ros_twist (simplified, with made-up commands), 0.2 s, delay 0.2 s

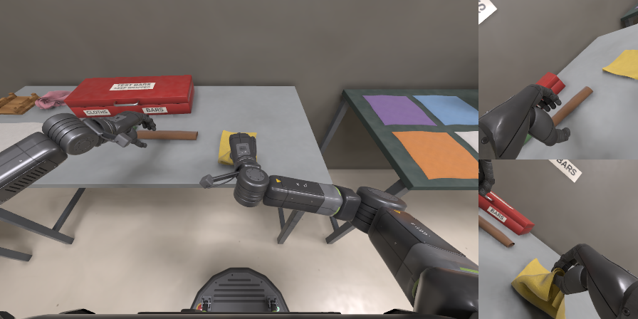R 494 14 958, 61 7 -79, 78 10 62, 0, tips 16 42 123, 22 54 126, 4 53 125, -13 48 122, -28 51 109. L 532 313 982, 33 -9 -94, -91 24 -34, 50, tips 15 -14 124, 21 -79 125, 4 -79 125, -12 -80 122, -28 -82 109. Base. Head 0 49. Camera 83 2 1397, 64 0 -77, 0 -100 0

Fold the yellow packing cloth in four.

right_twist: {linear: {x: 0.101, y: 0.000, z: 0.012}, angular: {x: -0.05, y: 0.52, z: -0.04}}
right_gripper: {position: 0.000}
right_thumb: {thumb_x: 0.000, thumb_y: 0.000, thumb_z: 0.000}
right_index: {index_x: 0.000, index_y: 0.000, index_z: 0.000}
right_middle: {middle_x: 0.000, middle_y: 0.000, middle_z: 0.000}
right_ring: {ring_x: 0.000, ring_y: 0.000, ring_z: 0.000}
right_little: {little_x: 0.000, little_y: 0.000, little_z: 0.000}
left_twist: {linear: {x: 0.000, y: 0.000, z: 0.000}, angular: {x: 0.00, y: 0.00, z: 0.00}}
left_gripper: {position: 0.050}
left_thumb: {thumb_x: 0.000, thumb_y: 0.000, thumb_z: 0.000}
left_index: {index_x: 0.000, index_y: 0.000, index_z: 0.000}
left_middle: {middle_x: 0.000, middle_y: 0.000, middle_z: 0.000}
left_ring: {ring_x: 0.000, ring_y: 0.000, ring_z: 0.000}
left_little: {little_x: 0.000, little_y: 0.000, little_z: 0.000}
cmd_vel: {linear: {x: 0.000, y: 0.000}, angular: {z: 0.00}}
head: {pan: 0.00, tilt: 0.00}
